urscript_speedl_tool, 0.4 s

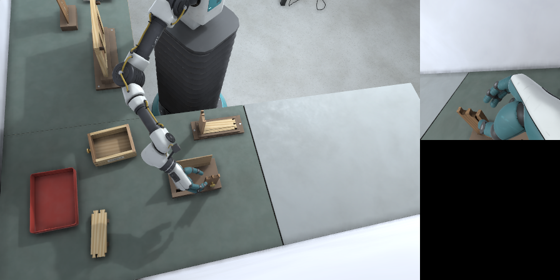R 96 1126 316, 80 58 19, 23 0 -97, 30, tips 15 24 125, 24 69 126, 6 69 125, -10 41 66, -22 39 59. Base. Camera 2078, 10 91 39, 99 -11 0

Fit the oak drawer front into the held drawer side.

speedl(in_tool([0.005, 0.000, 0.076, -0.03, 0.00, 0.00]), a=5)
rq_move(175)
set_thumb([0.000, 0.000, 0.000])
set_index([0.000, 0.000, 0.000])
set_middle([0.000, 0.000, 0.000])
set_ring([0.000, 0.000, 0.000])
set_little([0.000, 0.000, 0.000])
set_base([0.000, 0.000, 0.000])
